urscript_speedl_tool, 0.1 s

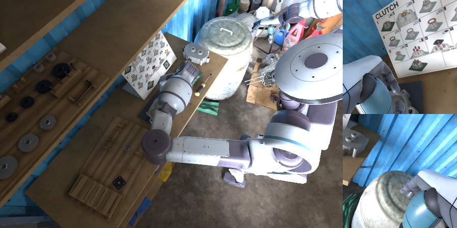R 560 1033 1072, 0 100 0, -68 0 73, 119, tips 21 -14 152, 30 130 154, 6 130 155. L -73 1059 681, -1 100 0, 99 1 -12, 8, tips 24 -38 133, 26 -78 136, 9 -54 93. Base. Camera 1185, -5 90 43, 100 5 0

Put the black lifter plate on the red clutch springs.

speedl(in_tool([0.000, 0.000, 0.000, 0.00, 0.00, 0.00]), a=5) # right
rq_move(0) # right
set_thumb([0.000, 0.000, 0.000]) # right
set_index([0.000, 0.000, 0.000]) # right
set_middle([0.000, 0.000, 0.000]) # right
speedl(in_tool([-0.223, -0.074, 0.004, -0.06, -0.01, 0.18]), a=5) # left
rq_move(239) # left
set_thumb([0.000, 0.000, 0.000]) # left
set_index([0.000, 0.000, 0.000]) # left
set_middle([0.000, 0.000, 0.000]) # left
set_base([0.000, 0.000, 0.00])
